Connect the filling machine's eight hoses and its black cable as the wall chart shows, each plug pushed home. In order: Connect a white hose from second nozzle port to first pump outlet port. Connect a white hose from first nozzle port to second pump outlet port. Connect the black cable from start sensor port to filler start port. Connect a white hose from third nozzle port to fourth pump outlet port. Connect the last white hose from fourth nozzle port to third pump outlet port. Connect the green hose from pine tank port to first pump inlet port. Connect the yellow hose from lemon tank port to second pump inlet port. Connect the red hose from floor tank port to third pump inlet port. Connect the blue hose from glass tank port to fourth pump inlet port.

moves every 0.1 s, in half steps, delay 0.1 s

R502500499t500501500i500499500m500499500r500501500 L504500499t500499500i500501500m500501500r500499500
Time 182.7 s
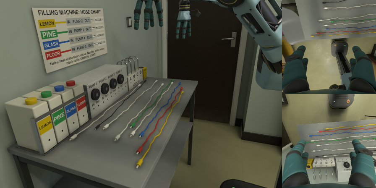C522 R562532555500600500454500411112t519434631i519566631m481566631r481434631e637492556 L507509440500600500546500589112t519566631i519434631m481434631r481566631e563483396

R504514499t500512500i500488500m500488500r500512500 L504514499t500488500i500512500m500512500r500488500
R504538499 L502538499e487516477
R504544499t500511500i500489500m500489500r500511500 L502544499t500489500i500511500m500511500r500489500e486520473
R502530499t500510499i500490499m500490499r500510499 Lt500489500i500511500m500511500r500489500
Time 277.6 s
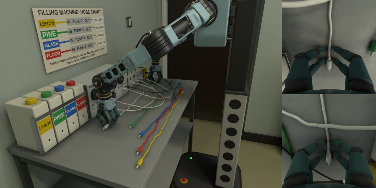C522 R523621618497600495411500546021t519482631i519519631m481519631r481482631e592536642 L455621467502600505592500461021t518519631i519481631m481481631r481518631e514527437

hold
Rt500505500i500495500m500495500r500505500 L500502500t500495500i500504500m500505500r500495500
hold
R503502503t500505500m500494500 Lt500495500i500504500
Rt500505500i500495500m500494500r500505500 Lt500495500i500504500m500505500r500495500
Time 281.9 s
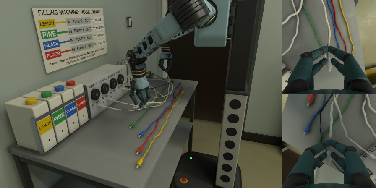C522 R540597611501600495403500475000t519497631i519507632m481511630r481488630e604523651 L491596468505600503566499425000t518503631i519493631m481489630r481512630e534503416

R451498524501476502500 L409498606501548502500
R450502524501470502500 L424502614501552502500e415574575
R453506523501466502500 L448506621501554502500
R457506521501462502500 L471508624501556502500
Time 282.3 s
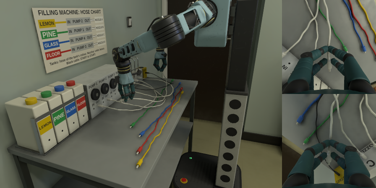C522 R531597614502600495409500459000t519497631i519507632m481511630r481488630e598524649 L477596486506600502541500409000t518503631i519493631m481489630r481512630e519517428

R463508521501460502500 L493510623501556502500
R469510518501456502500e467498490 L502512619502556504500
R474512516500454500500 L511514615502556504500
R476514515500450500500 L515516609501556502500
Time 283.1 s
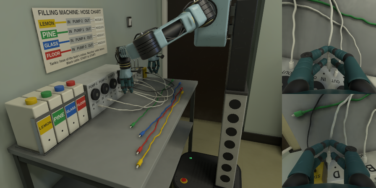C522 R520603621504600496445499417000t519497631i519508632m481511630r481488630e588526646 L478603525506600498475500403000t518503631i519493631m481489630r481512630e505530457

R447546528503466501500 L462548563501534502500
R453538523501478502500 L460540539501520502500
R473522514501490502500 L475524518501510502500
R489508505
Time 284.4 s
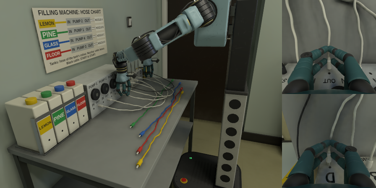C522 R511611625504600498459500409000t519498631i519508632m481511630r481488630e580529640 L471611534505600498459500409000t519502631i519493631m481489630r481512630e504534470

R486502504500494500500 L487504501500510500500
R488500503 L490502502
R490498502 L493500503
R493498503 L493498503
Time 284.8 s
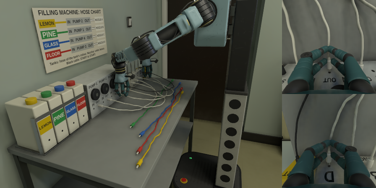C522 R509611626505600498462500408000t519498631i519508632m481511630r481488630e578530639 L468611534505600497455500411000t519502631i519493631m481489630r481512630e503534472

R491498504 L491498504
R491498504 L491498504
L493498503
R496498502
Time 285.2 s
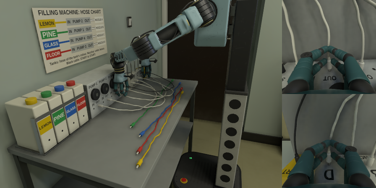C522 R508611627505600498462500407000t519498631i519508632m481511630r481488630e576530638 L467611535505600497455500411000t519502631i519493631m481489630r481512630e503534474

hold
hold
R497498503502500504500 L496498500503500507500
R495498504 L496498502506500515500
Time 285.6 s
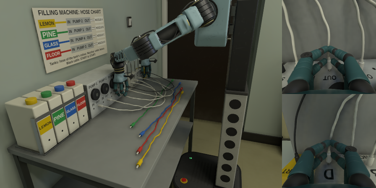C522 R507611627505600498462500407000t519498631i519508632m481511630r481488630e576530638 L467611535505600497455500411000t519502631i519493631m481489630r481512630e503534474

R493496505502500505500 L495498502508500518500
R491496504502500505500 L491498504508500518500
R485496506 L487498506
R484498507 L484496507
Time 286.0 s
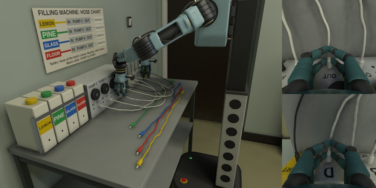C522 R507611627502600499462500407000t519498631i519508632m481511630r481488630e576530638 L466612535495600502455499411000t519502631i519492631m481489630r481512630e504534470

R482496510 L482494508
R481498511 L478496510
R480498509 L480496509502500504500
hold
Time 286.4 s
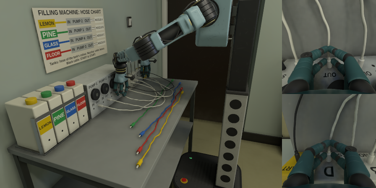C522 R506611627502600499463500407000t519498631i519508632m481511630r481488630e575530637 L465611536495600502455499411000t519502631i519492631m481489630r481512630e504534472

L487498506
Lt500468475
hold
Rt500532475i500455458m500457464r500543465 Lt500469475m500541466r500459466
R497500503t500522484i500464472m500465476r500535477 L495498502t500478484i500534474m500533478r500467478
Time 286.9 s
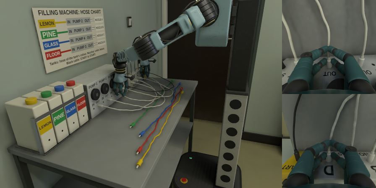C522 R505611628502600499462500407000t519498631i519508632m481511630r481488630e574530636 L465611536494600502455499411000t519502631i519492631m481489630r481512630e504534472

R503500501t500502495i500488491m500487493r500514493 L502498499t500498495i500511492m500513494r500487494
R504500500t500486500i500508499m500505500r500496500 L504498498t500514500i500492500m500495501r500504501
Rt500484501i500512500m500507501r500493501 Lt500516500i500488500m500493501r500507501
Rt499483502i500514501m500507501r500493501 Lt500516502i500486502m500492501r500507501
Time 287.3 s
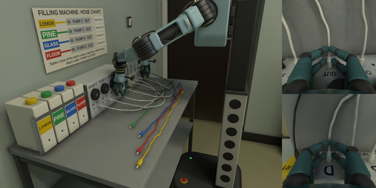C522 R505611628502600499462500407007t519488630i519511630m481515631r481485630e576530638 L465611536493600502455499411007t519513630i519489630m481485630r481515631e504534470

R504498498t500492501m500506501r500494501 Lt500507501i500487502r500506501
Rt500499500i500503500m500502500r500498500 Lt500501501i500496501m500498501
R505492498 L503494497t500498500i500501500r500503500
R516474493i500498500r500501500 L512476493m500501500e494486487
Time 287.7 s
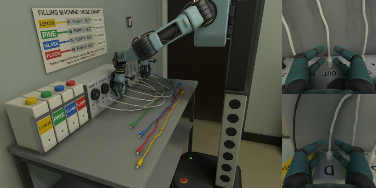C522 R505611628501600499462500407023t519481631i519520631m481519631r481480631e576530638 L465611536493600502455499411024t519519631i519479631m481480631r481520631e504534470

R533452490500502500500e526474530 L526456489r500499500
R564434496500510500500 L552440484501492497500r500498500
R593432512499520498500 L574434480500480496500
R610448548499536498500 L586446486499464494500r500498500
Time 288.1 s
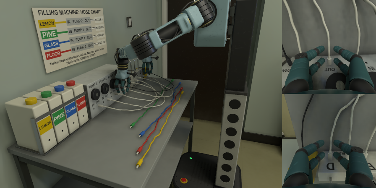C522 R514602627501600500458500409021t519481631i519519631m481519631r481481631e585524645 L472602534494600503459500409021t519519631i519481631m481481631r481520631e503530462

R618472579497548497500 L583464496499452492500
R616488604497558497500 L577482506500444489500
R615496613496562495500 L568492511499440487500
R614498616498562495500 L567498512500440489500
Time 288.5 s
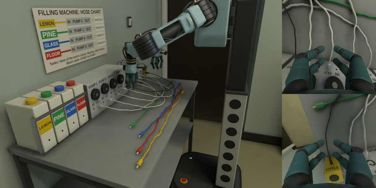C522 R533598643501600498432499427021t519481631i519519631m481519631r481481631e606519652 L485598534498600501488501401021t519519631i519481631m481481631r481518631e505531459

R613500614498562496500 L564500511500440489500
R613502614499562498500 L564502511500440491500
R612504615499562498500 L564504511501440493500e508516503
R610506616499562498500 L563506509502440495500e508516503
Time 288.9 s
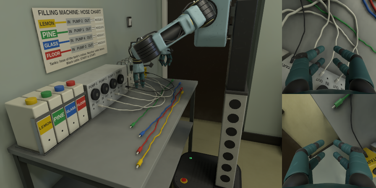C522 R553598663501600496410499457021t519481631i519519631m481519631r481481631e622513653 L496598536502600501524501403021t519519631i519481631m481481631r481518631e506535460

R608508616499560498500 L560508508500440496500
R608510616499560498500 L560512508500440496500
R608510616500560500500 L560514508501440497500
R608510616502560499500 L559514509502440499500
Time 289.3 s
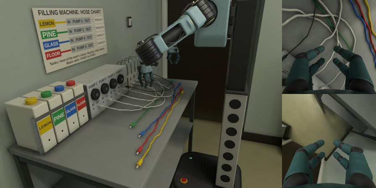C522 R571600683500600494400500491021t519481631i519519631m481519631r481481631e629509652 L507600538504600503557500418021t519519631i519481631m481481631r481518631e508538460

R607512615502560499500 L559514509502442499500
R603512610502558499500 L555514506501444497500
R595512602502552499500 L550514504501448497500
R576510584502542499500 L538512503500458500500
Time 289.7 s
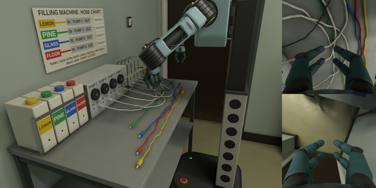C522 R589603703498600494403500526021t519481631i519519631m481519631r481481631e629510652 L516602540503600504581500442021t519519631i519481631m481481631r481518631e511543461

R558508562502532499500 L529508502500468500500
R533504536 L518506501
R515500513502508499500
hold
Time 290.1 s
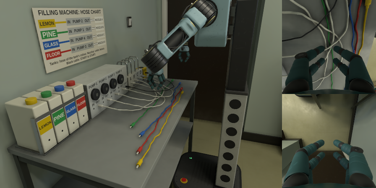C522 R596604712497600494408500539021t519481631i519519631m481519631r481481631e626514652 L520604541503600505589500454021t519519631i519481631m481481631r481518631e513545461

hold
R501498497502500499500
hold
L501498497
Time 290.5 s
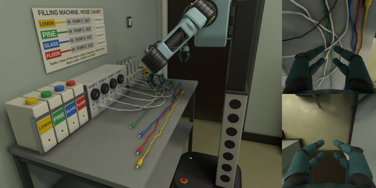C522 R596604712498600495408500540021t519481631i519519631m481519631r481481631e626514652 L520604541503600505589500454021t519519631i519481631m481481631r481518631e513546461

hold
hold
R500498496
R499496494 L502500495
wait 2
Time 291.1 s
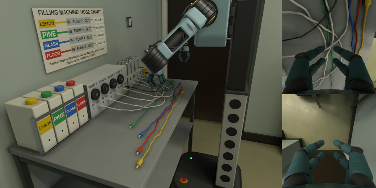C522 R596604711498600495408500540021t519481631i519519631m481519631r481481631e626513652 L520604540503600505589500454021t519519631i519481631m481481631r481518631e513546461

L501498497
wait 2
B500502500
B500510500
B500520500
